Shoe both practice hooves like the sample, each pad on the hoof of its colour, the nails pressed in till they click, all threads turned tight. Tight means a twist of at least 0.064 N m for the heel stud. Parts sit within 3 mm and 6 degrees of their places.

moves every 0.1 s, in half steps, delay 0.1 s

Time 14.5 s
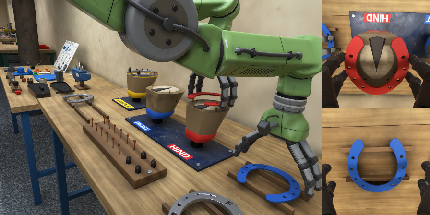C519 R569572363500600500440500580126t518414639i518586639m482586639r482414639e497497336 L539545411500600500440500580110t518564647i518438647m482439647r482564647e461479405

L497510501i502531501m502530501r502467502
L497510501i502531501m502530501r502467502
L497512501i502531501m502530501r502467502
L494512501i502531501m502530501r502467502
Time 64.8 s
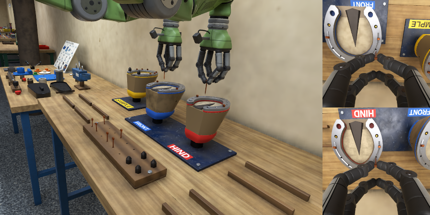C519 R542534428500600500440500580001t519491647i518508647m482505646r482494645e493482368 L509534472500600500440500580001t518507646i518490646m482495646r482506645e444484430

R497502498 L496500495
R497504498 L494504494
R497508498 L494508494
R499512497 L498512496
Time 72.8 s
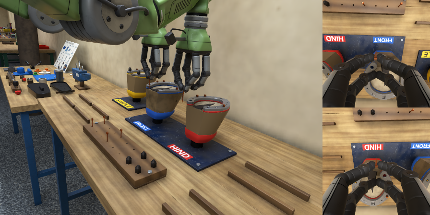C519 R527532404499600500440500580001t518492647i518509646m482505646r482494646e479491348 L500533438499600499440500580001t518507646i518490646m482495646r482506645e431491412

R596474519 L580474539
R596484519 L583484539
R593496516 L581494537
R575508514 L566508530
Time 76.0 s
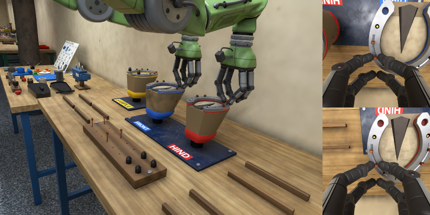C519 R554544410500600500440500580007t518489647i518512646m482508646r482491646e497488358 L524544450500600500440500580007t519510646i518487646m482492646r482509645e452485422

R496486502i500505500r500493501 L499486494i500495500r500507501
R489484509m500508501r500494501 L507482486i500498500r500506501
R483486518 L512486479m500496501
R484494516 L511494481
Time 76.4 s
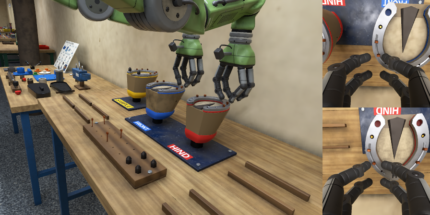C519 R553541412500600500440500580018t518483647i518517647m482516647r482484647e497487359 L526542448500600500440500580018t519517647i518483646m482484646r482516646e453483421

R492502509m500501500 L505504489
R495516504 L501516496
R496524502 L499524497
R496530499 L497530498
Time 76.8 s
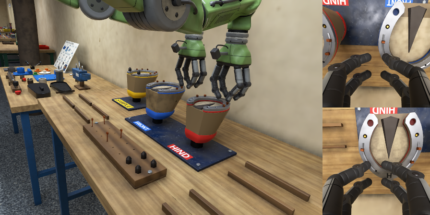C519 R552543413501600500440501580018t519483646i518517647m482517647r482483647e497487360 L527543447500600500440500580019t519518646i518483646m482483647r482517646e455483420

R496534499 L499532497
R496518499 L499516497
R496496499t500500502 L499496497t500500501
R494482498 L497480498
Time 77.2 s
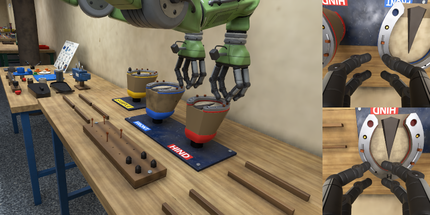C519 R552543413500600499440501580019t518483646i518517647m482517647r482483647e497487361 L527543447499600500440499580018t518517646i518483646m482483647r482517646e455483420

R484468499 L484466494e483510496
R450460493e494498498 L448458484e461528490
R416462489 L412464477
R399478490t500500499 L393482476
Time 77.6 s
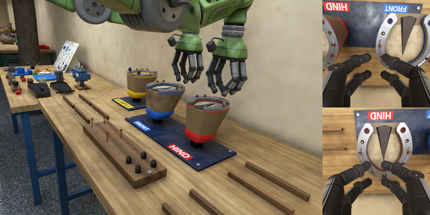C519 R544536413500600500440500580018t518483647i518517647m482517647r482483647e491489358 L519536445500600500440500580018t518517647i518483646m482483647r482517646e446488418

R397496491 L390500477
R402510495 L395516480
R404518496 L401528482
R407524495 L404536481
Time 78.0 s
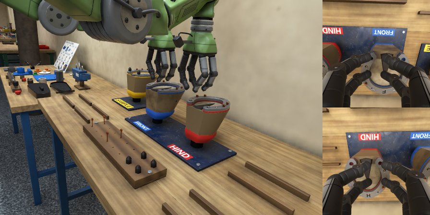C519 R522537411501600500440500580018t518483646i518517647m482517647r482483647e478495351 L496538440501600500440500580018t518517647i518483646m482483647r482517646e427497412

R406530493 L404540479
R405532491 L402544478
R406536490 L406548478
R412540491 L411556481
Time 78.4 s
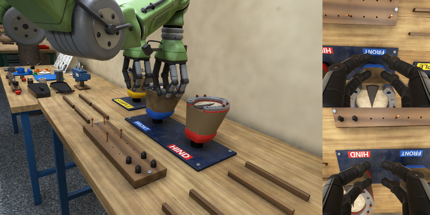C519 R503544410500600500440500580018t518483646i518517647m482517647r482483647e468501344 L477548436501600500440500580018t518517647i518483646m482483647r482517646e408503405

R415548494 L417564483
R418554496 L429574484
R422558494 L441578487
R432566493 L462566492
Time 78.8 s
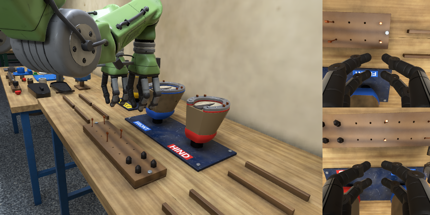C519 R485555409500600499440501580018t518483646i518517647m482517647r482483647e461507337 L461563433500600500440500580018t518517647i518483646m482483647r482517646e393508398

R444572494 L484546494
R465562495 L497530498
R485544497 L499518497
R497528498 Le500508500
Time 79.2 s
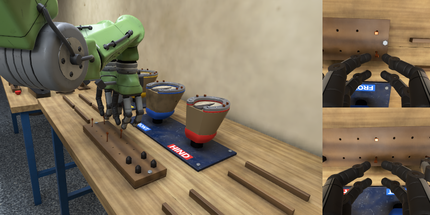C519 R477568408500600499440501580018t518483646i518517647m482517647r482483647e459511334 L459570432500600500440500580018t518517647i518483646m482483647r482517646e391510397

R499518497e498502496 L501500498
R499508497e499498497
Re499496497 L498498499
hold
